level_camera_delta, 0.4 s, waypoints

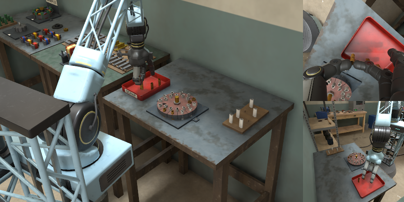R -108 907 1571, 0 100 0, 26 0 97, 3, tips 0 -17 160, 30 95 176, 0 9 161, -30 95 176. Camera 1814, -4 54 84, 100 7 0

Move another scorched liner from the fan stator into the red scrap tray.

R498538502501500500497t500524481i500501500m500465469r500500500
